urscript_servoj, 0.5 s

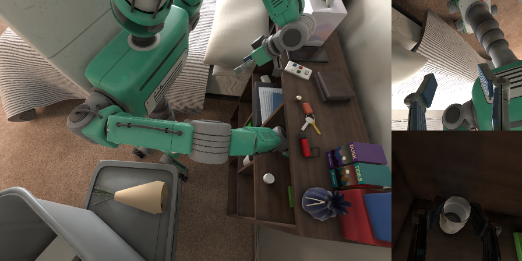R joints 108 -11 34 65 48 22 -70, 738 59 863, 77 30 -56, 36 -93 -1, 37. L joints 162 -6 14 106 7 -85 3, 339 174 1071, -51 3 -86, -16 -99 6, 62. Torso joints 240. Base. Camera 399 -351 1582, -16 36 -92, 88 47 3
servoj([1.8842, -0.1965, 0.5924, 1.1405, 0.8326, 0.3809, -1.2133]) # right
rq_move(173) # right
servoj([2.8280, -0.1052, 0.2527, 1.8486, 0.1240, -1.4847, 0.0464]) # left
rq_move(118) # left
set_torso([0.240])
set_base([0.000, 0.000, 0.0000])

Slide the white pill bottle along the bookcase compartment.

servoj([1.9343, -0.1239, 0.6517, 1.3209, 0.6994, 0.4803, -1.1199]) # right
rq_move(255) # right
set_base([0.000, 0.000, 0.0001])
